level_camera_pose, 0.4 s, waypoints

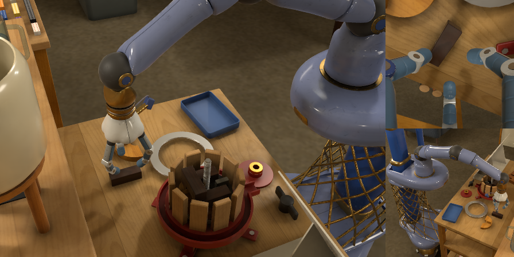R -134 765 719, -1 100 0, 42 0 -91, 50, tips 0 -33 147, 28 16 147, -29 16 146. Base. Camera 843, 2 68 74, 100 -3 0
R466691430499600500542500409050t500500500i500500500m500500500 B500500500

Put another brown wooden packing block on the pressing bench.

R480671420500600500585500447051
